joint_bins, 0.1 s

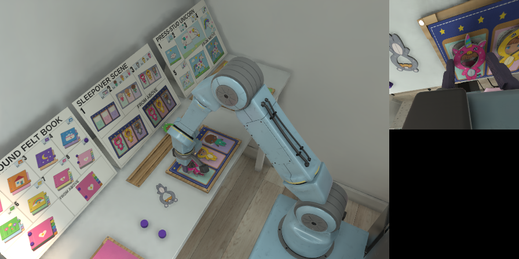R joints 1 37 -4 118 -6 30 -10, 505 -34 800, -1 -3 -100, -5 -100 3, 54. Torso joints 455. Camera 112 568 1751, 35 -59 -72, -87 -50 -1

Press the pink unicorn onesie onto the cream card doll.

128 128 128 128 128 128 128 174 128
